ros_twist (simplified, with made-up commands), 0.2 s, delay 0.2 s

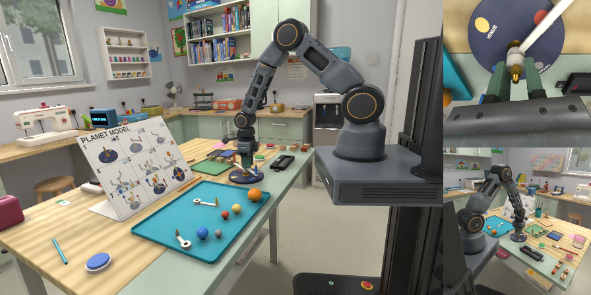R 438 -152 63, 0 0 -100, -19 -98 0, 25. Base. Camera 349 844 437, 18 -94 -28, -98 -17 -8

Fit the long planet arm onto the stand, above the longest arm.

twist: {linear: {x: 0.000, y: 0.000, z: -0.002}, angular: {x: 0.00, y: 0.00, z: 0.00}}
gripper: {position: 0.038}
cmd_vel: {linear: {x: 0.000, y: 0.000}, angular: {z: 0.00}}
